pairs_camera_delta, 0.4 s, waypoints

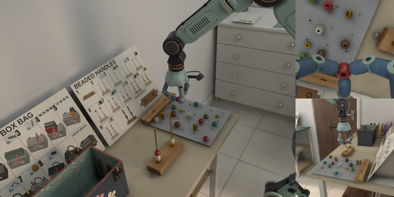R 126 7 1141, 12 82 56, -71 46 -53, 17, tips 0 -18 132, 13 7 132, -14 8 132. Base. Camera 1610, -10 -82 -56

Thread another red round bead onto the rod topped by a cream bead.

position x=-32 y=+14 z=-93 rotation rx=-0.4 ry=+0.0 rz=+0.0 grip=-15 thumb thumb_x=+0 thumb_y=+2 thumb_z=-1 index index_x=-3 index_y=-2 index_z=-2 middle middle_x=+3 middle_y=-2 middle_z=-2 | base forward=+0 left=+0 turn_left=+0.0
